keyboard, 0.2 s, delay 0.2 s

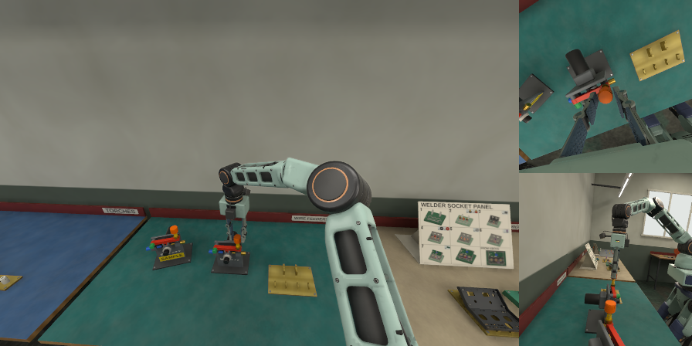R -90 540 521, 0 100 0, 97 0 -24, 37. Base. Camera 770, 0 44 90, 100 0 0

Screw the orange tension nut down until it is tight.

> e13 x10
